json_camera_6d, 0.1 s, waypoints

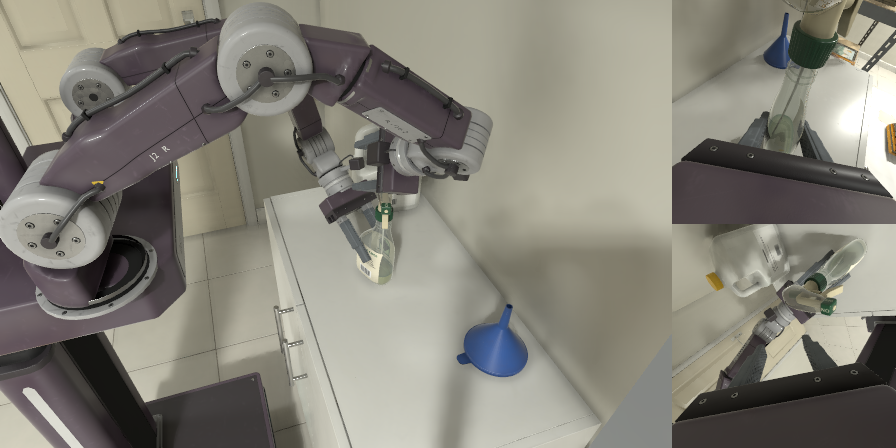R 46 -102 789, -41 0 91, -6 100 -2, 62. L 85 56 957, 49 87 -7, -79 41 -46, 50. Camera 1529, -3 -77 -64
{"right": {"position": [0.046, -0.102, 0.789], "rotation": [0.912, 0.060, 0.407, -0.056, 0.998, -0.022], "gripper": 0.062}, "left": {"position": [0.085, 0.056, 0.957], "rotation": [0.369, -0.282, -0.886, -0.789, 0.410, -0.459], "gripper": 0.050}}

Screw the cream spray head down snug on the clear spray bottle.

{"right": {"position": [0.050, -0.101, 0.791], "rotation": [0.836, -0.316, 0.448, 0.413, 0.901, -0.135], "gripper": 0.062}, "left": {"position": [0.085, 0.057, 0.958], "rotation": [0.368, -0.278, -0.887, -0.792, 0.406, -0.456], "gripper": 0.039}}
